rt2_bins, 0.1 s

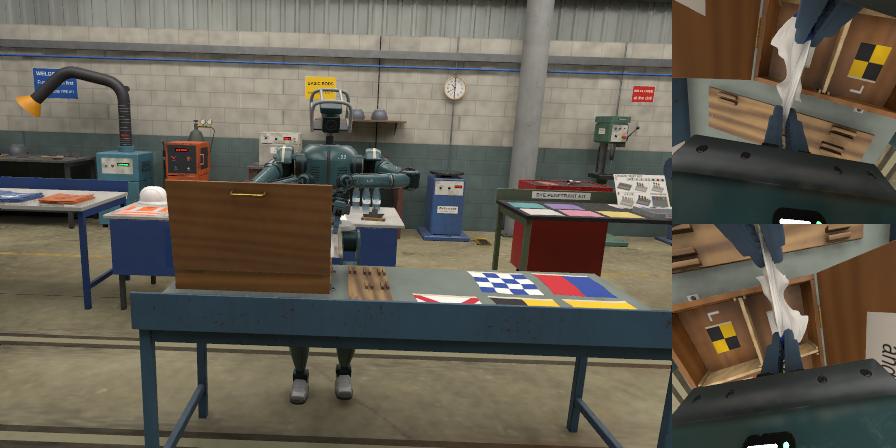R 481 -58 215, 25 14 -96, 97 -1 26, 4. L 486 40 219, 26 -15 -95, -96 1 -26, 6. Base. Camera 2497 38 663, -98 0 -20, 0 100 3

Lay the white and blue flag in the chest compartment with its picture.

0 128 128 128 128 128 128 241 128 128 128 128 128 128 241 128 121 128
